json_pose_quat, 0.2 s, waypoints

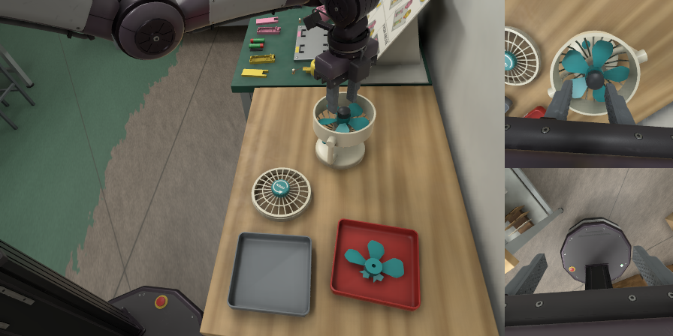R 375 21 935, 0 0 -100, 0 -100 0, 110. L 293 711 968, 1 0 -100, 32 95 0, 41. Base. Camera 518 230 1436, -46 41 -79, 78 61 -14
{"right": {"position": [0.375, 0.021, 0.935], "rotation": [0.001, 1.000, 0.000, -0.001], "gripper": 0.110}, "left": {"position": [0.293, 0.711, 0.968], "rotation": [0.003, 0.164, 0.986, 0.001], "gripper": 0.041}, "base": [0.000, 0.000, 0.000]}

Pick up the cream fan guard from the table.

{"left": {"position": [0.292, 0.706, 0.973], "rotation": [0.003, 0.038, 0.999, 0.001]}}
